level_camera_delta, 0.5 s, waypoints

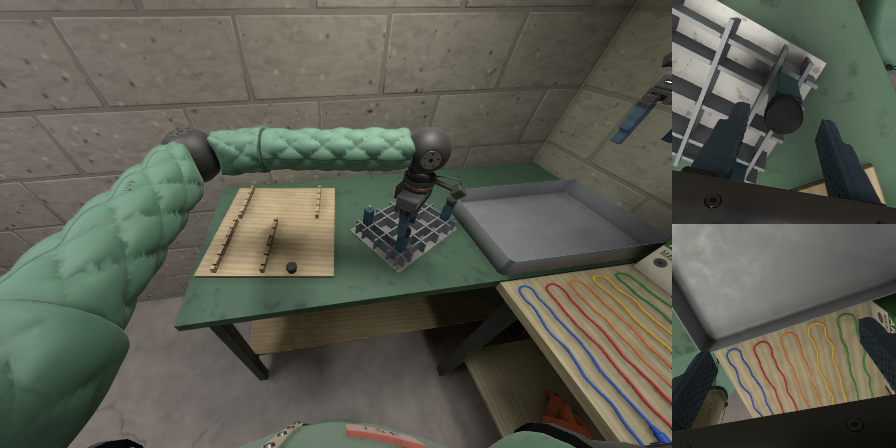R 689 218 501, 0 100 0, 100 0 3, 110. L 185 423 434, 1 100 0, -61 0 -79, 52. Base. Head -2 43. Camera 568, 0 69 72, 100 1 0

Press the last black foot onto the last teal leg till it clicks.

R500500500 L454480493500498500500
